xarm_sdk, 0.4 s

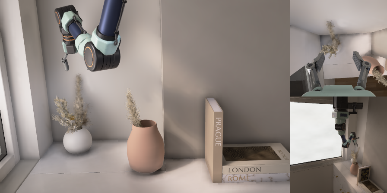R 454 265 382, 33 -3 -94, -1 -100 3, 81. Base. Camera -929 -72 630, 96 4 -27, 3 -100 -4
arm.set_servo_cartesian([454.3, 264.8, 382.1, 178.4, -19.4, -0.2])
arm.set_gripper_position(714)
base.move(0.0, 0.0, 0.0)

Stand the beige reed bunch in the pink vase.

arm.set_servo_cartesian([453.4, 263.8, 381.5, 178.3, -19.4, -0.2])
base.move(12.4, 13.4, 0.0)
